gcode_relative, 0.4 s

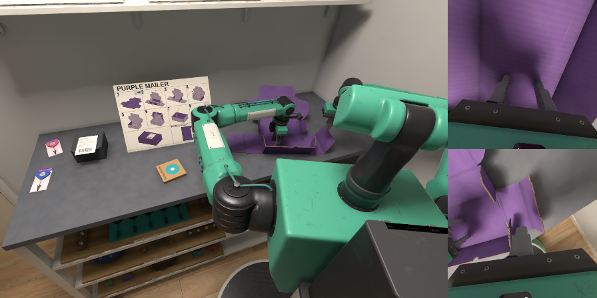R 621 -162 138, 17 3 -99, -3 -100 -3, 0. L 628 53 15, 0 0 -100, -99 -13 0, 48. Base. Camera -259 271 747, 74 3 -67, 8 -100 4

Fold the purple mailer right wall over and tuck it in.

T1 G91 G1 X-4.2 Y3.6 Z-12.3 A2.0 B-0.4 C-4.0 S0.0
T2 G91 G1 X0.0 Y-0.3 Z0.0 A0.0 B0.0 C0.0 S48.4
